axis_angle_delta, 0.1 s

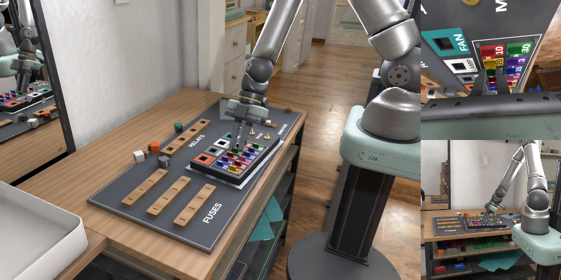R 212 -371 57, 49 -5 -87, 9 100 -1, 17. Base. Camera 948 -71 521, -77 -41 -49, -47 88 0

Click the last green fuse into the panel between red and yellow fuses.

position: -0.1 0.0 0.1; gripper: 0.0
base: 0.0 0.0 0.0
